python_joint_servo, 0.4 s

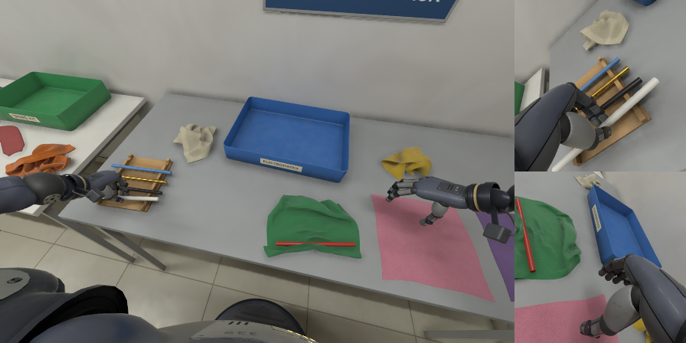R joints 5 71 -12 107 96 -56 -41, 458 -342 133, 5 6 -100, 60 80 8, 80, tips 15 0 124, 21 94 125, 4 94 125, -12 95 121, -28 95 107. L joints 37 98 -78 107 58 -14 33, 393 505 61, 0 0 -100, -100 4 0, 6, tips 16 -36 125, 20 -58 126, 5 -56 126, -13 -51 121, -28 -52 110. Torso joints 787. Base. Head 10 52. Camera 124 13 642, 60 11 -79, 17 -98 0
right.servo_j([0.088, 1.237, -0.208, 1.868, 1.673, -0.971, -0.720])
right.gripper.move(0.080)
right.move_thumb(0.015, 0.000, 0.124)
right.move_index(0.021, 0.094, 0.125)
right.move_middle(0.004, 0.094, 0.125)
right.move_ring(-0.012, 0.095, 0.121)
right.move_little(-0.028, 0.095, 0.107)
left.servo_j([0.650, 1.708, -1.365, 1.869, 1.010, -0.250, 0.579])
left.gripper.move(0.006)
left.move_thumb(0.016, -0.036, 0.125)
left.move_index(0.020, -0.058, 0.126)
left.move_middle(0.005, -0.056, 0.126)
left.move_ring(-0.013, -0.051, 0.121)
left.move_little(-0.028, -0.052, 0.110)
torso.move(0.787)
base.move(0.000, 0.000, 0.000)
head.move(0.175, 0.909)

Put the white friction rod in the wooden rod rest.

right.move_thumb(0.015, -0.001, 0.124)
left.servo_j([0.684, 1.707, -1.392, 1.806, 1.246, -0.231, 0.332])
left.gripper.move(0.000)
left.move_thumb(0.018, -0.061, 0.114)
left.move_index(0.020, -0.043, 0.120)
left.move_middle(0.005, -0.048, 0.122)
left.move_ring(-0.012, -0.049, 0.120)
head.move(0.177, 0.909)
